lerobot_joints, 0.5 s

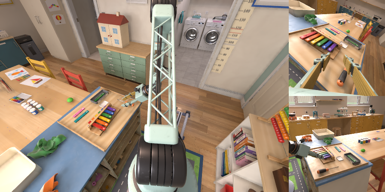R joints 67 56 130 98 53 -21, 495 -428 886, 74 26 -62, 44 -88 17, 60. Torso joints 214. Camera 17 136 1648, 32 -65 -69, -90 -44 0
{"j1.pos": 67.5, "j2.pos": 56.1, "j3.pos": 130.2, "j4.pos": 98.4, "j5.pos": 52.5, "j6.pos": -20.5, "grip.pos": 34, "t1.pos": 214.1}

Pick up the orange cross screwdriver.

{"j1.pos": 79.8, "j2.pos": 69.6, "j3.pos": 127.9, "j4.pos": 100.7, "j5.pos": 75.4, "j6.pos": -21.5, "grip.pos": 34, "t1.pos": 214.0}
